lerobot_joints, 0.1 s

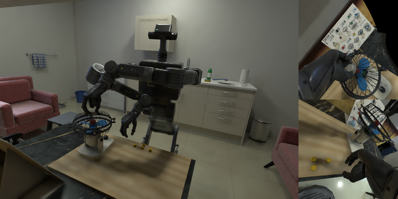R joints 95 14 -124 129 53 -97 158, 326 -93 810, 0 0 -100, 82 -57 0, 26, tips 15 26 124, 23 67 125, 6 67 125, -10 40 66, -22 39 60. L joints 96 -11 -87 72 61 -73 61, 488 -217 989, 0 0 -100, -90 44 0, 23, tips 14 -28 124, 24 -66 125, 6 -67 125, -10 -43 56, -22 -42 51. Torso joints 272. Base. Camera 1086 239 1267, -92 -27 -28, -30 95 6
{"right_j1.pos": 94.6, "right_j2.pos": 13.9, "right_j3.pos": -124.2, "right_j4.pos": 129.2, "right_j5.pos": 53.3, "right_j6.pos": -97.5, "right_j7.pos": 157.7, "right_grip.pos": 27, "right_thumb_x.pos": 15.1, "right_thumb_y.pos": 26.4, "right_thumb_z.pos": 124.5, "right_index_x.pos": 23.5, "right_index_y.pos": 67.3, "right_index_z.pos": 125.2, "right_middle_x.pos": 6.3, "right_middle_y.pos": 67.4, "right_middle_z.pos": 125.0, "right_ring_x.pos": -10.1, "right_ring_y.pos": 40.1, "right_ring_z.pos": 66.0, "right_little_x.pos": -21.5, "right_little_y.pos": 39.0, "right_little_z.pos": 59.8, "left_j1.pos": 96.4, "left_j2.pos": -10.8, "left_j3.pos": -87.4, "left_j4.pos": 72.3, "left_j5.pos": 60.6, "left_j6.pos": -73.0, "left_j7.pos": 61.3, "left_grip.pos": 24, "left_thumb_x.pos": 14.1, "left_thumb_y.pos": -28.4, "left_thumb_z.pos": 124.1, "left_index_x.pos": 24.4, "left_index_y.pos": -66.3, "left_index_z.pos": 125.3, "left_middle_x.pos": 6.4, "left_middle_y.pos": -66.8, "left_middle_z.pos": 124.9, "left_ring_x.pos": -9.9, "left_ring_y.pos": -43.0, "left_ring_z.pos": 56.1, "left_little_x.pos": -21.7, "left_little_y.pos": -41.6, "left_little_z.pos": 50.6, "t1.pos": 272.5, "forward.pos": 0.0, "left.pos": 0.0, "turn_left.pos": 0.0}

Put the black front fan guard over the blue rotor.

{"right_j1.pos": 94.6, "right_j2.pos": 13.9, "right_j3.pos": -124.2, "right_j4.pos": 129.2, "right_j5.pos": 53.3, "right_j6.pos": -97.5, "right_j7.pos": 157.7, "right_grip.pos": 27, "right_thumb_x.pos": 15.4, "right_thumb_y.pos": 26.0, "right_thumb_z.pos": 124.4, "right_index_x.pos": 23.3, "right_index_y.pos": 67.0, "right_index_z.pos": 125.9, "right_middle_x.pos": 6.3, "right_middle_y.pos": 67.1, "right_middle_z.pos": 125.7, "right_ring_x.pos": -9.8, "right_ring_y.pos": 40.2, "right_ring_z.pos": 65.8, "right_little_x.pos": -21.3, "right_little_y.pos": 39.0, "right_little_z.pos": 59.9, "left_j1.pos": 96.5, "left_j2.pos": -10.6, "left_j3.pos": -87.4, "left_j4.pos": 72.5, "left_j5.pos": 60.6, "left_j6.pos": -73.1, "left_j7.pos": 61.2, "left_grip.pos": 9, "left_thumb_x.pos": 15.0, "left_thumb_y.pos": -38.0, "left_thumb_z.pos": 122.3, "left_index_x.pos": 22.5, "left_index_y.pos": -60.7, "left_index_z.pos": 123.3, "left_middle_x.pos": 6.2, "left_middle_y.pos": -63.7, "left_middle_z.pos": 123.3, "left_ring_x.pos": -10.2, "left_ring_y.pos": -42.5, "left_ring_z.pos": 55.8, "left_little_x.pos": -21.2, "left_little_y.pos": -41.2, "left_little_z.pos": 51.4, "t1.pos": 272.5, "forward.pos": 0.0, "left.pos": -0.1, "turn_left.pos": 0.0}
